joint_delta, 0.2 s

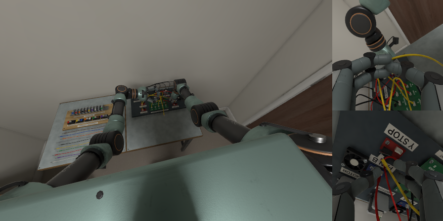R joints 41 -2 33 2 -62 -125, 648 -200 48, 20 6 -98, -57 82 -6, 19, tips 0 -19 145, 12 18 146, -12 18 147. L joints 34 -10 49 64 -82 -44, 584 -77 232, 0 -95 -31, -77 20 -61, 0, tips 0 6 130, 12 -3 130, -12 -3 131. Torso joints 889. Base. Camera 121 -15 812, 49 -11 -86, -22 -98 0

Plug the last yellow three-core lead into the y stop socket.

R497501508501495499500t500500500i500500500m500499500 L500500501500500500500t500486489i500512492m500511492 B500500500
